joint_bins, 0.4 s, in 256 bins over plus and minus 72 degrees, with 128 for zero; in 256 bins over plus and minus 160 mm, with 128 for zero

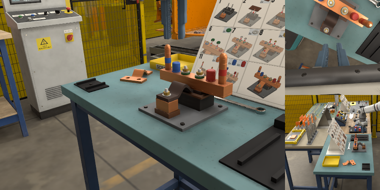R joints 37 33 78 -1 69 100, 546 -369 1042, -1 -1 -100, 68 -73 0, 17. Torso joints 480. Base. Camera 253 -817 1120, 40 84 -36, 89 -45 -6

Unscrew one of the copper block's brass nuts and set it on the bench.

121 142 106 128 136 181 40 128 128 128 128
